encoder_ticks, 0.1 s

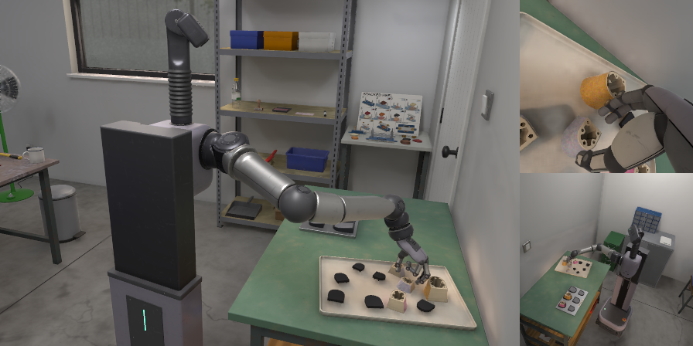R joints 111 124 64 85 52 71 -106, 161 -669 870, 4 15 -99, -22 -96 -15, 46, tips 13 9 105, 20 68 105, 5 68 106, -9 34 55. Torso joints 798. Base. Camera -926 -713 1505, 86 40 -33, 43 -90 2
3313,3460,2778,3011,2635,2859,841,46,13,9,105,20,68,105,5,68,106,-9,34,55,798,0,0,2048

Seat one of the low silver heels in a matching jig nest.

3325,3455,2732,3000,2628,2829,864,38,13,13,105,20,63,105,5,63,106,-9,34,55,798,0,0,2048
